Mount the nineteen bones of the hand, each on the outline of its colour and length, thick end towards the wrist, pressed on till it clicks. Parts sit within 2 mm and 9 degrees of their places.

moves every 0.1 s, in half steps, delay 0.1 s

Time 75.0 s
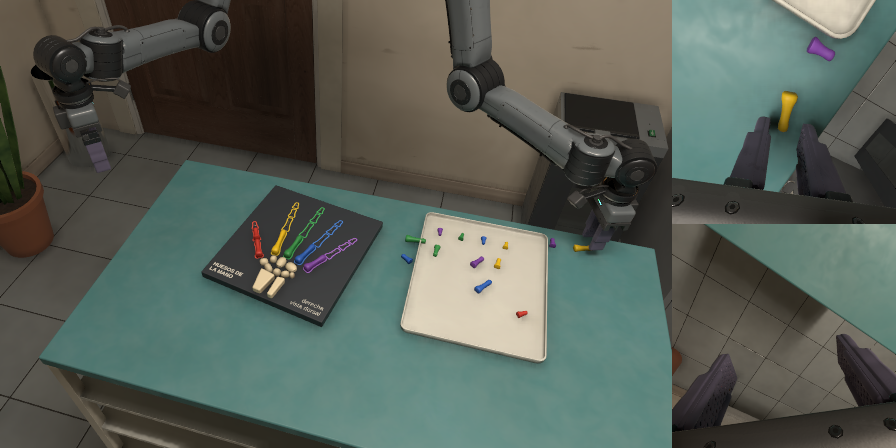C545 R383680475500600500546500411094e432645548 L644719447500600500497500600027e580657504

L500522500
L500512500
L500506500
L500502500
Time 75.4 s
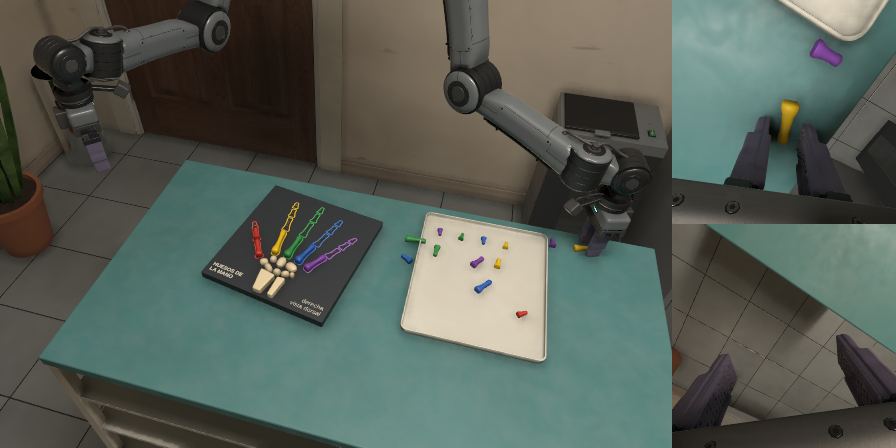C545 R383680475500600500546500411094e432645548 L644723447500600500497500600027e579656502

hold
L500498500500500500473
hold
hold
hold
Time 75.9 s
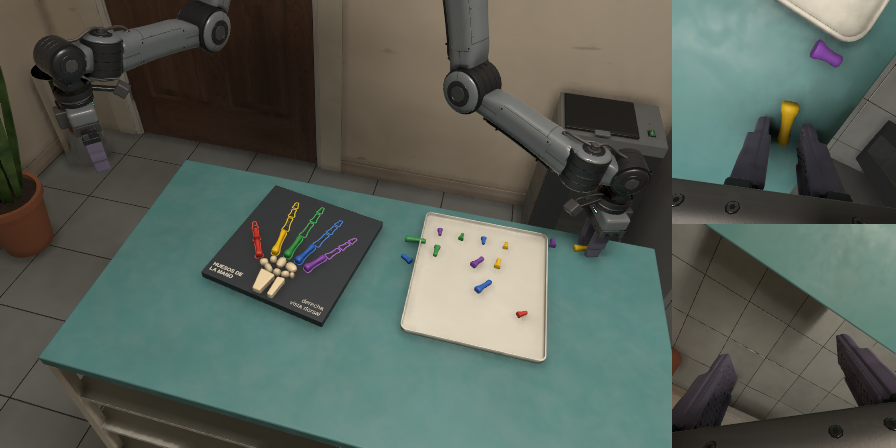C545 R383680475500600500546500411094e432645548 L644723447500600500497500600022e579656502

hold
hold
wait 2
L500492500
L500482500
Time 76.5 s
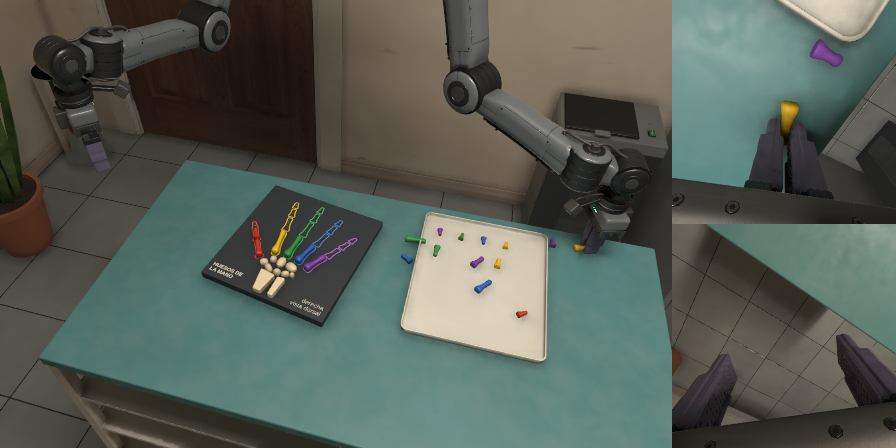C545 R383680475500600500546500411094e432645548 L644723447500600500497500600009e579656502

L500470500
L498460499
L487456502500498500500
L472456503500494500500
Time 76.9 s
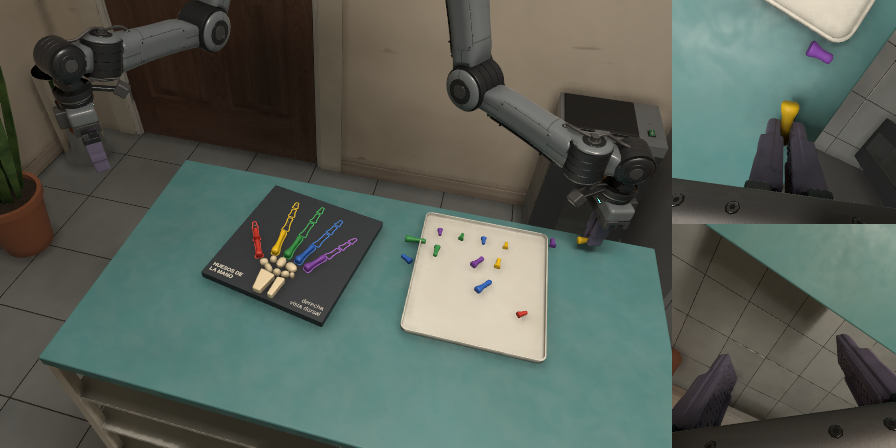C545 R383680475500600500546500411094e432645548 L644716446500600500497500600009e581657505

L445466506502488501500
L421478509502482501500
L399490511499478502500
L388496512499474502500
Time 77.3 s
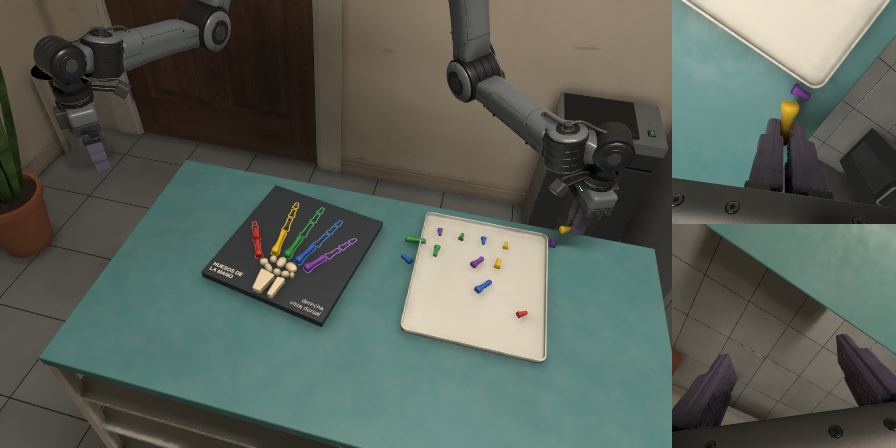C545 R383680475500600500546500411094e432645548 L629709448501600500486500599009e582658516

L383500512500474500500
L385502513500474500500
L383502512499472502500
L383500512499472502500
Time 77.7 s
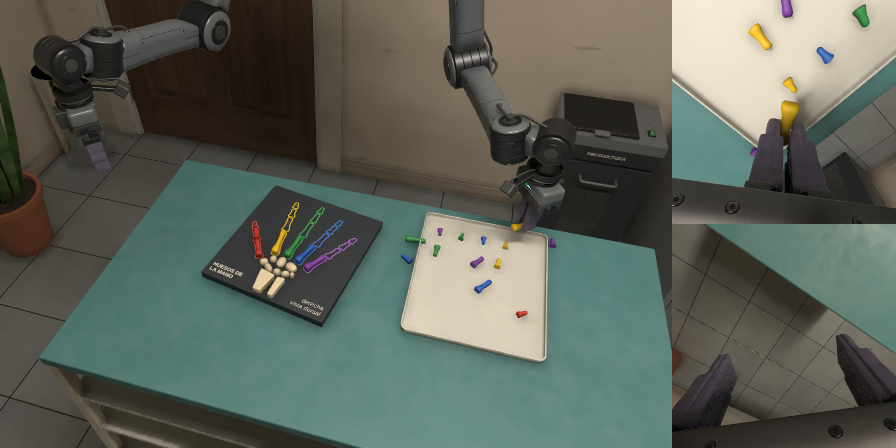C545 R383680475500600500546500411094e432645548 L603709451501600500466500594009e581658529

L383500512499474502500
L383500512502474501500
L384500511502474501500
L386500511500474500500
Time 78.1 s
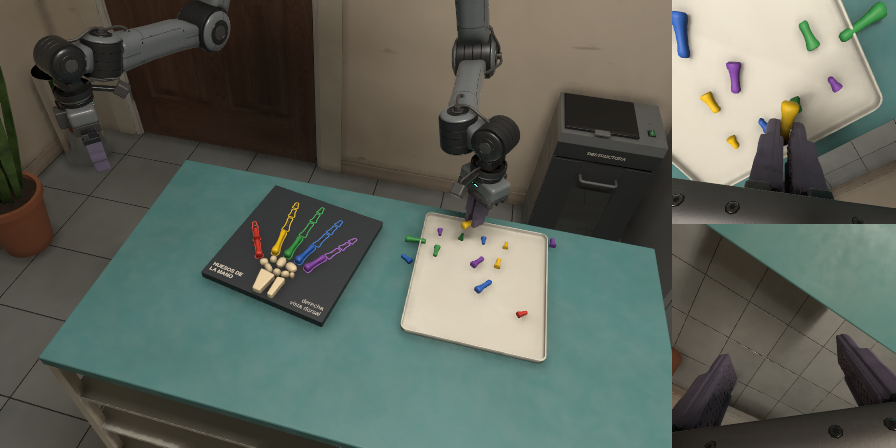C545 R383680475500600500546500411094e432645548 L577709454500600501448500585009e586657534

L383500512499474502500e508500482
L384500511499474502500e504502470
L382498510500474500500e502502452
L385498509500474500500e495502441
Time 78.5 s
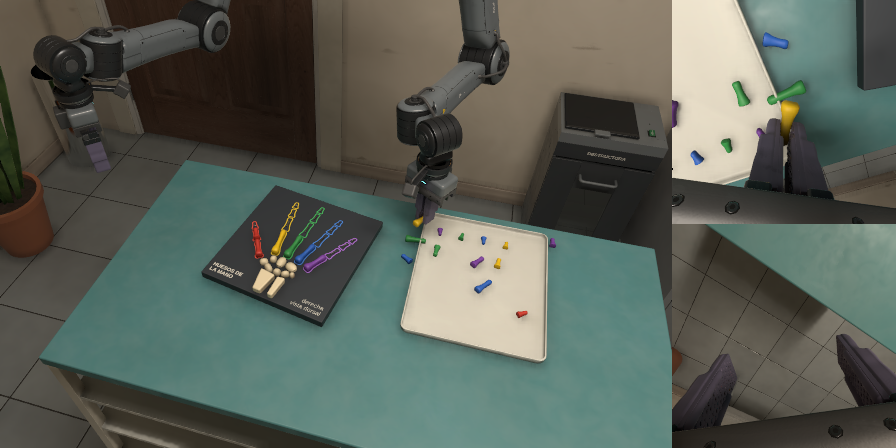C545 R383680475500600500546500411094e432645548 L551709457500600500431500573009e590656529

L384498511499474502500
L383500512499472502500
L383500512500472500500
L384500511500474500500
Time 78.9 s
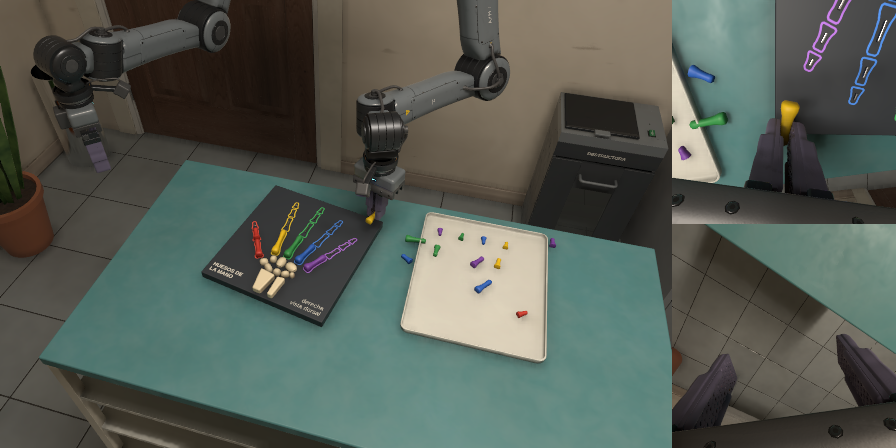C545 R383680475500600500546500411094e432645548 L525709460500600500418500557009e586657515

L384498511500474500500
L383498512500474500500
L388500512499474502500
L394500512499476502500
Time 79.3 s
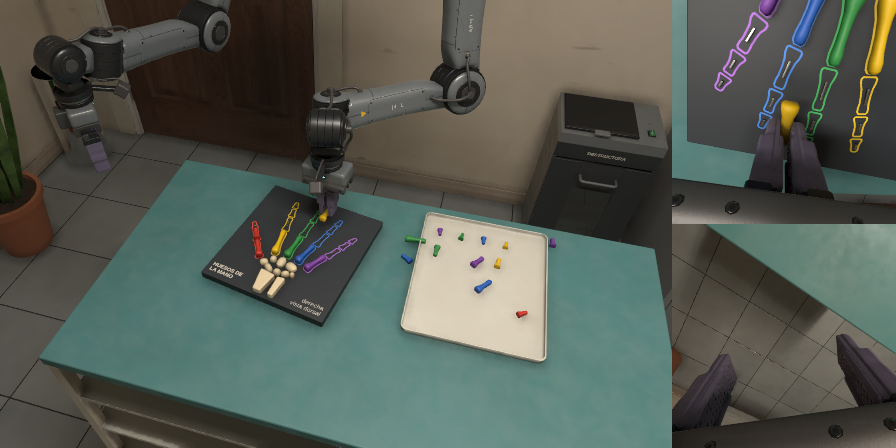C545 R383680475500600500546500411094e432645548 L499709462500600500408500539009e571658504

L414506510500482500500
L436512507500486500500
L463516504499490502500
L484518503
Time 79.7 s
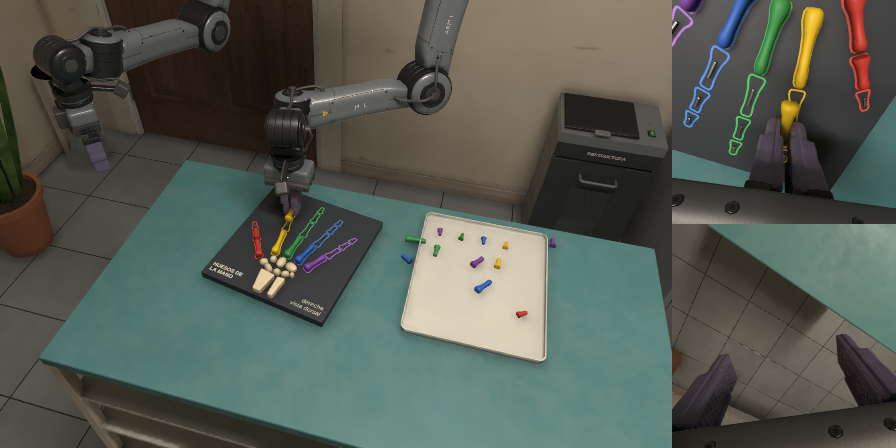C545 R383680475500600500546500411094e432645548 L481711464500600500404500527009e553657503

L497514501
L500508500
hold
hold
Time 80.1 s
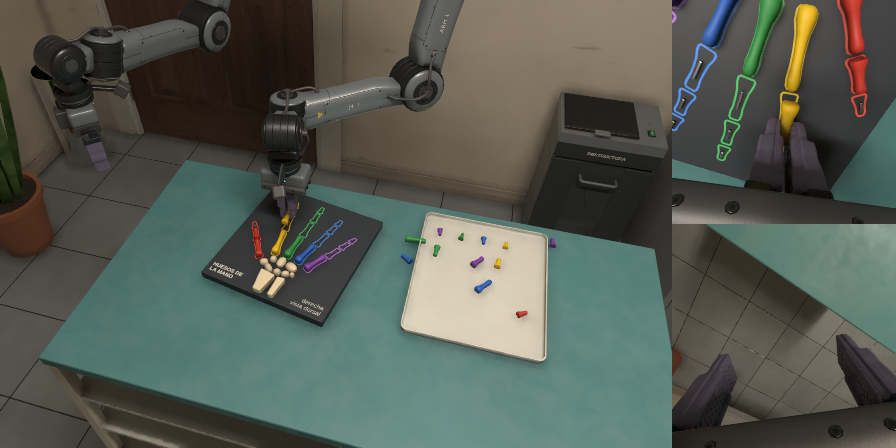C545 R383680475500600500546500411094e432645548 L480713465500600500403500526009e549657506

hold
L501506498
L501512498
L500514500
L502514501
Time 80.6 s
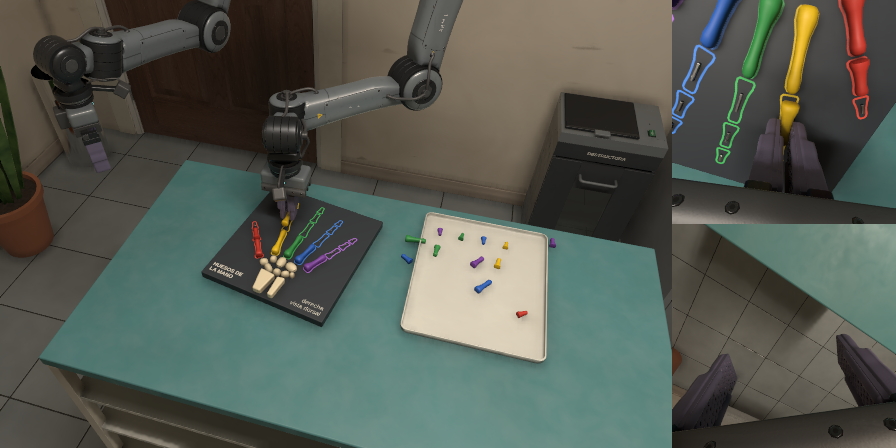C545 R383680475500600500546500411094e432645548 L480715464499600500403499526009e548657508

L501512498
L500510500
L500508500
L502506501
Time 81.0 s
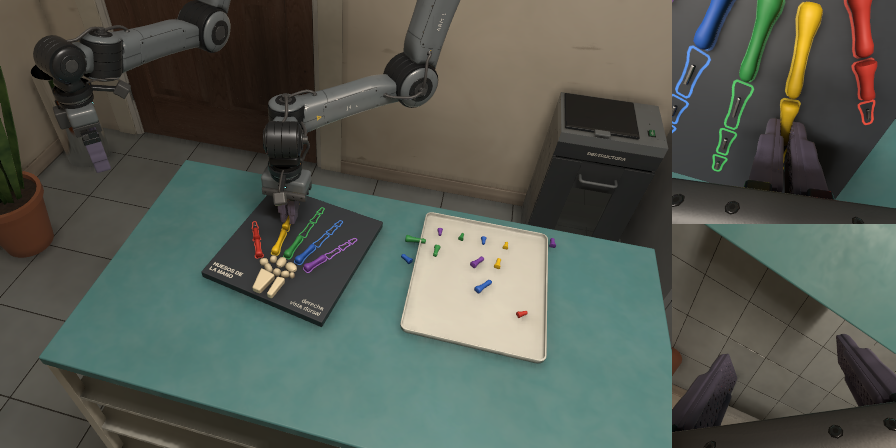C545 R383680475500600500546500411094e432645548 L481717464499600500403499526009e547657511

hold
hold
L504508501
L506514502
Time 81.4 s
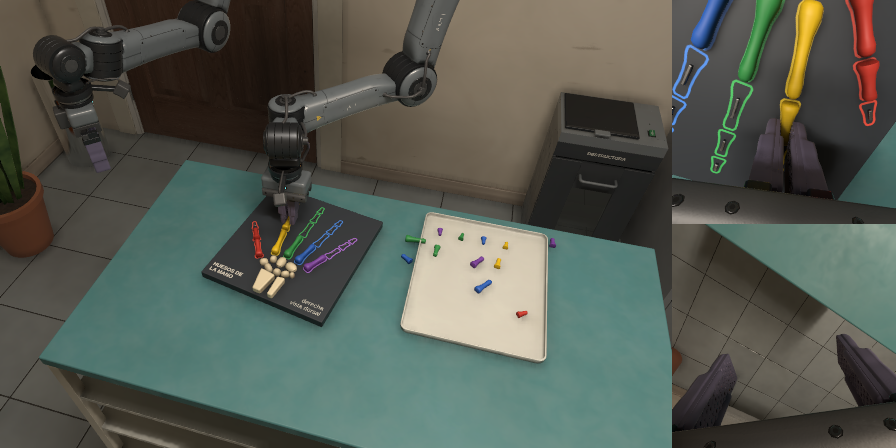C545 R383680475500600500546500411094e432645548 L480718464499600500403499526009e547657512

L507518505e487498512
L509522505501500498500e484498516
L509524505e486498516
Le486498516
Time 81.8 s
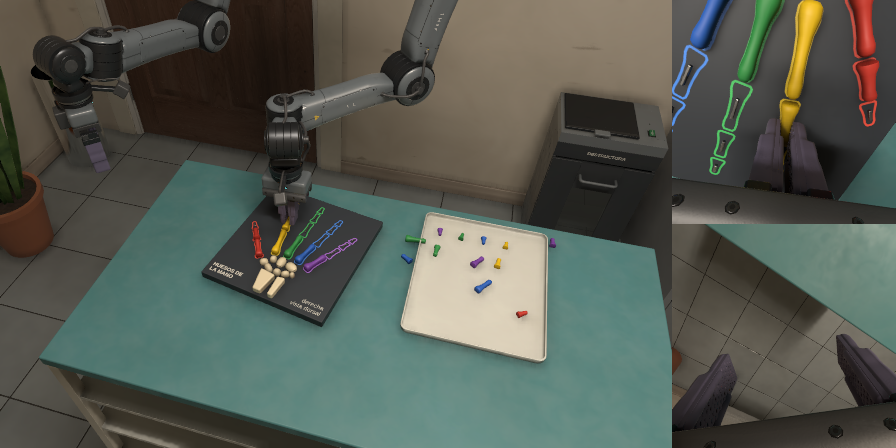C545 R382680475500600500546500411094e432645548 L480718464499600499403499526009e545657513

L506512502
L502504501501500496510
L502502501501498498508
hold
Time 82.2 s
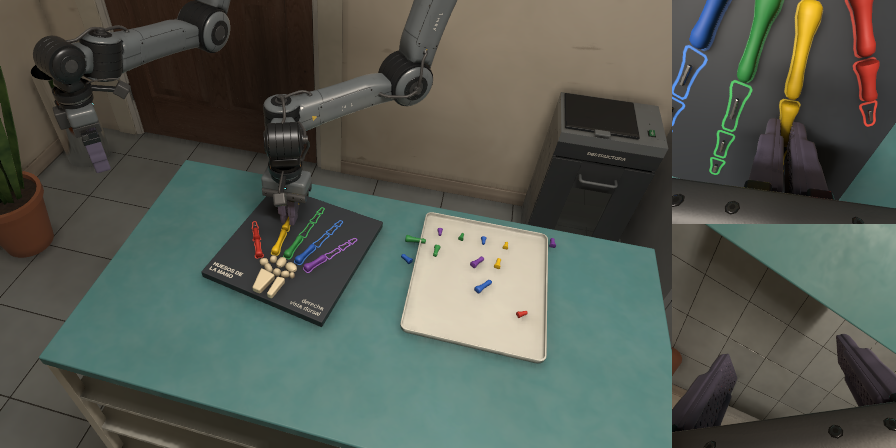C545 R383680475500600500546500411094e432646548 L480718464500600499403500526009e544657511

hold
hold
hold
L498498499
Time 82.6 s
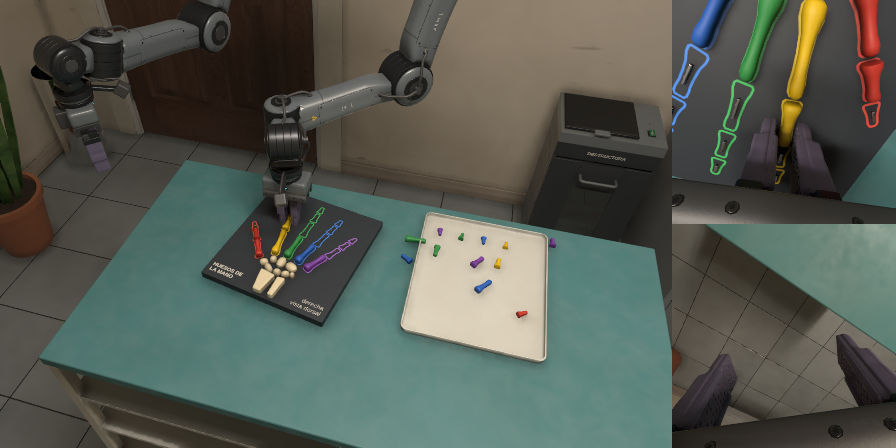C545 R383680475500600500546500411094e432645548 L481719465500600500403500525017e544657512

hold
hold
hold
L500492500
L500484500502500501500
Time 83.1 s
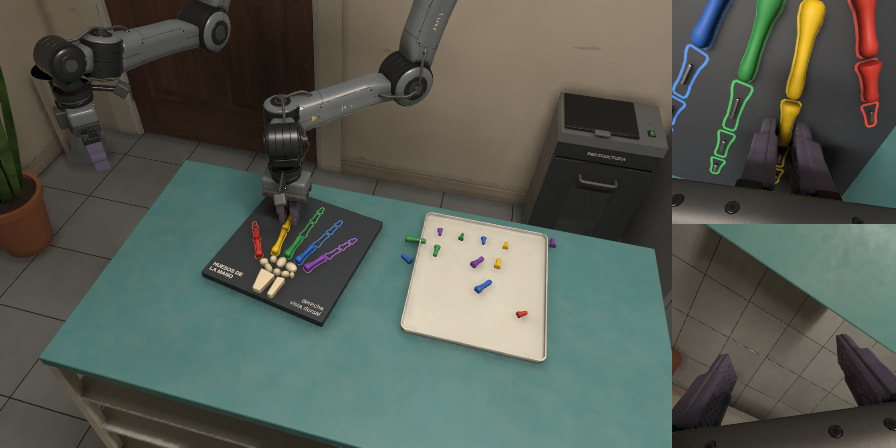C545 R383680475500600500546500411094e432645548 L481718464500600500403500525017e544657511

L501474498
L503466497500502500509e531498460
L515466494501504498500e540498463
L529472491501506498500e543498468
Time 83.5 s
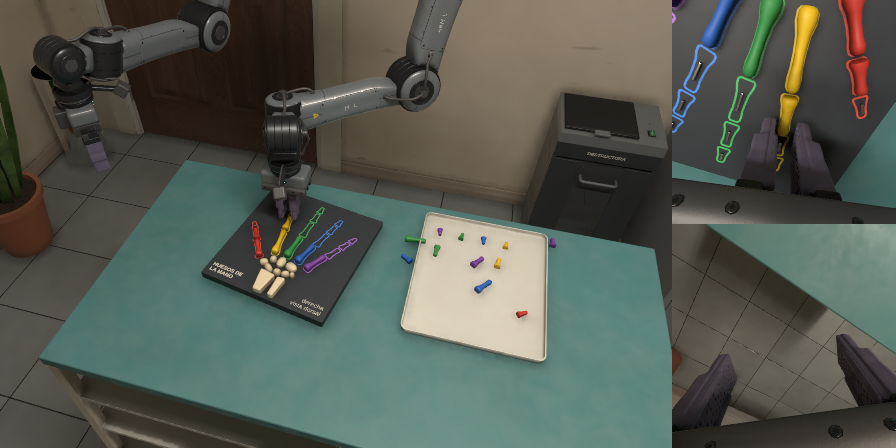C545 R383680475500600500546500411094e432645548 L481713464500600500403500526017e549657504

L550484479502510501500e550502479
L572494470502514501500e559506495
L592500462500516500500e568506507
L604500458500520500500
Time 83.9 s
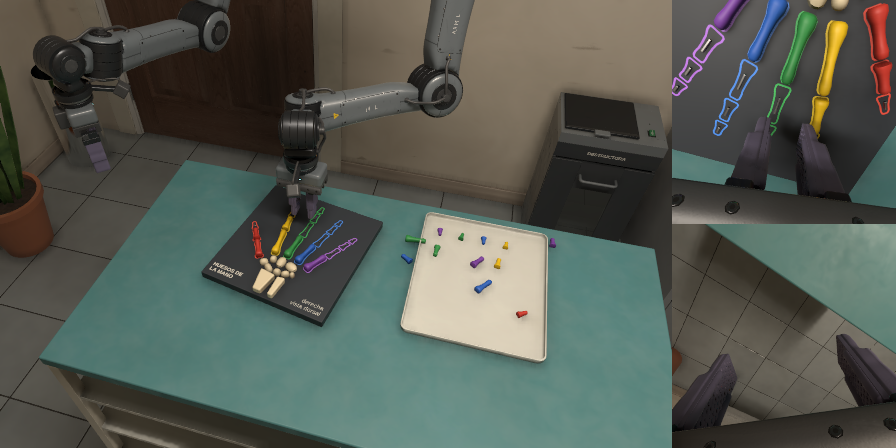C545 R383680475500600500546500411094e432645548 L491709460500600501406500533026e560657500

L609500455500522500500
L609502455500522500500
L607502455500520500500
L607500455500520500500
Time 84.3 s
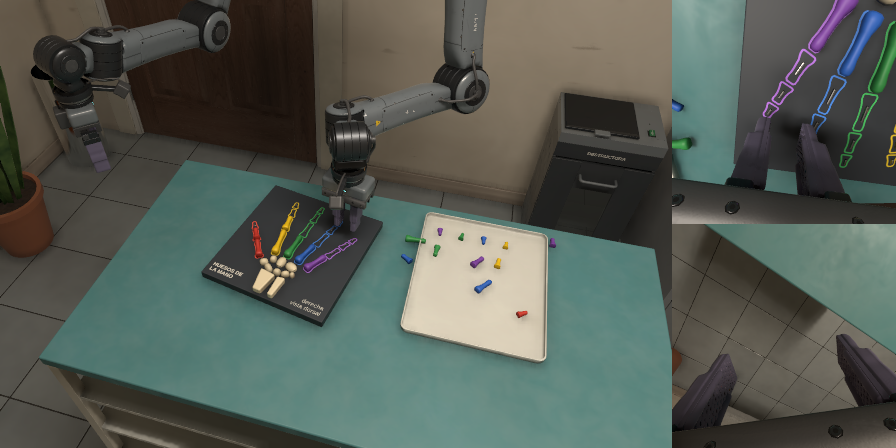C545 R383680475501600500546499411094e432645548 L515709450500600501412499548026e574658505

L607500453499522497500
L607500455499522497500
L607502455500522500500
L609502455500522500500
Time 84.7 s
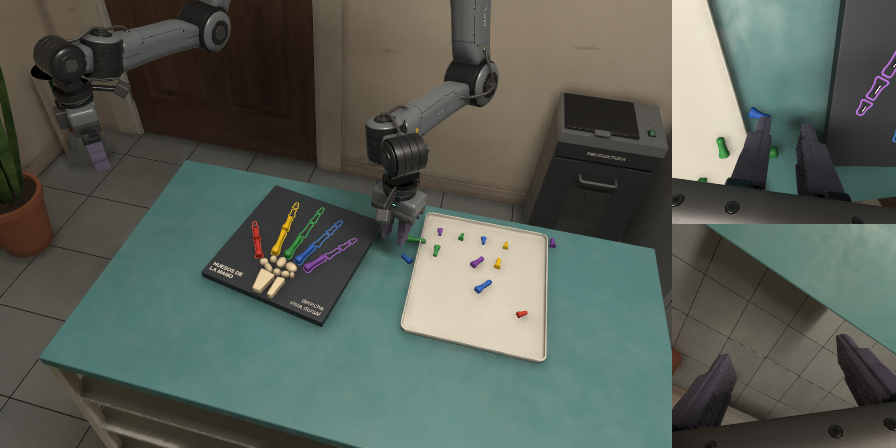C545 R383680475500600500546499411094e432645548 L539708440500600501421500561026e580658510

L607500455498522499500
L607500455499520497500
L604502456501520498500
L597506458500520500500
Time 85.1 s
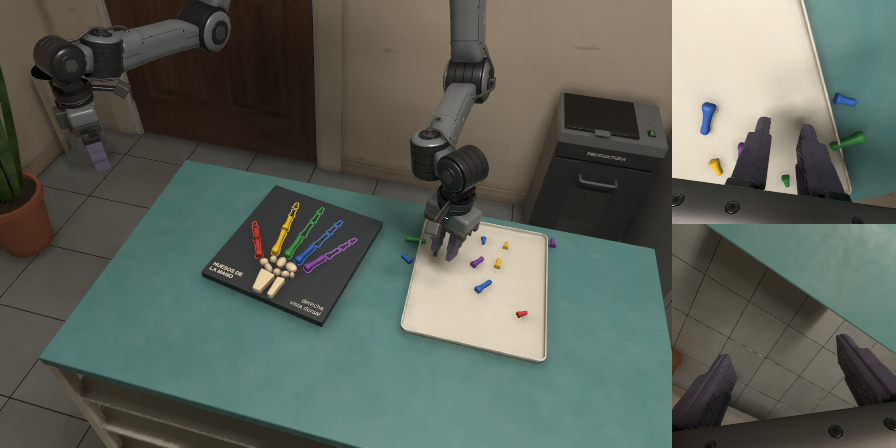C545 R383680475500600500546499411094e432645548 L564709431500600501432500573026e578658511

L578514466498516499500
L557522475498512499500
L532526486
L515524493501502498500
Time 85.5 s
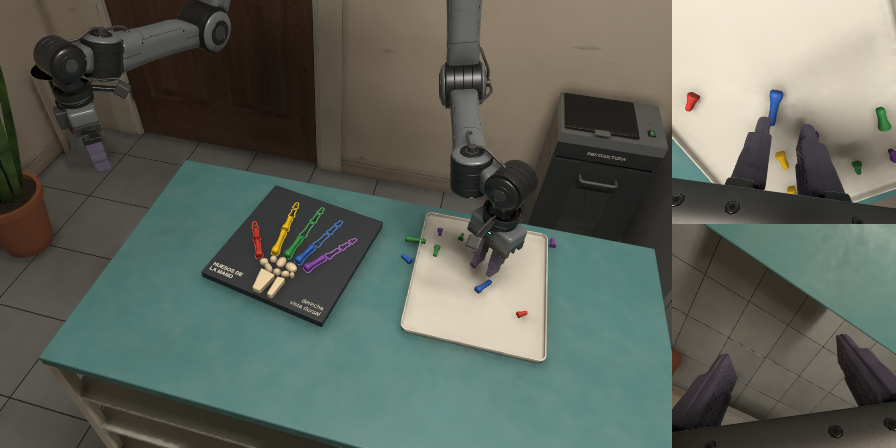C545 R383680475500600500546499411094e432645548 L582712423500600501442499581026e574658507

L505516498
L501508498
L498504499
hold
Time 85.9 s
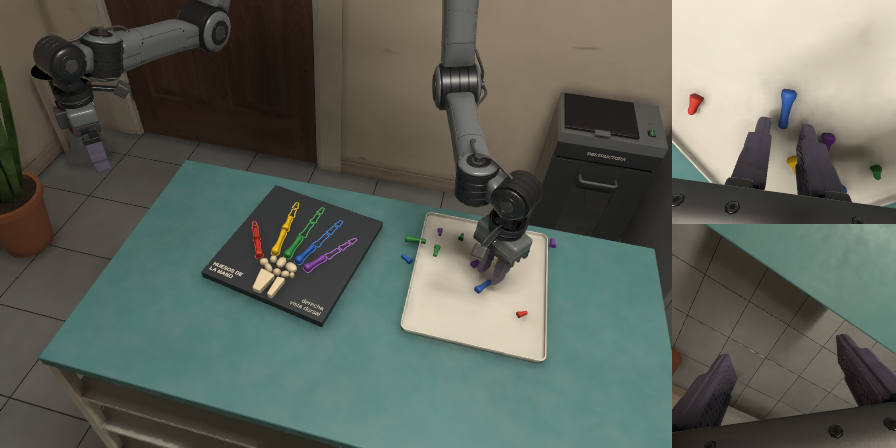C545 R383680475500600500546500411094e432645548 L584716422500600501443499582026e571658505

hold
hold
L501508498
L501516498
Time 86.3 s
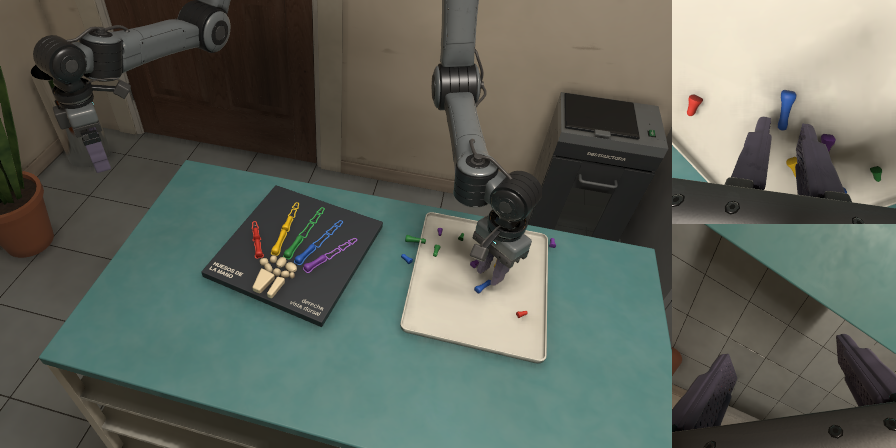C545 R383680475500600500546500411094e432645548 L584716422500600501443500582026e571658505

L500524500
L500526500
L498522499
L500512500
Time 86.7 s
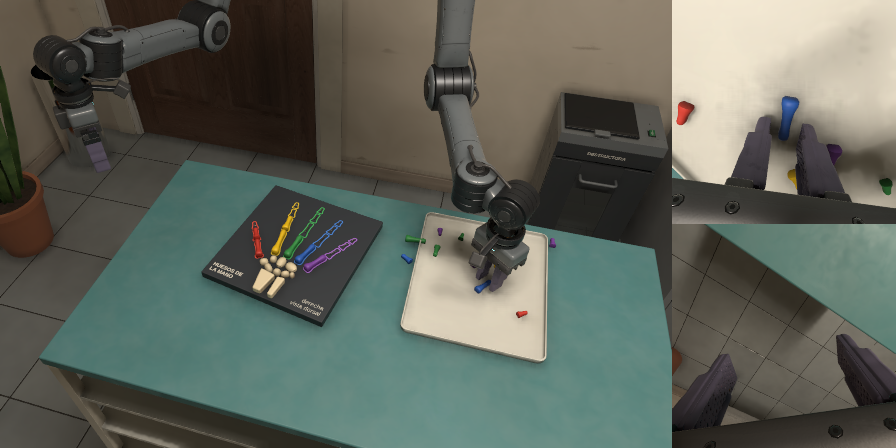C545 R383680475500600500546500411094e432645548 L584721422500600501443499582026e567658504

L502506501
hold
hold
L498500499500500500473
hold
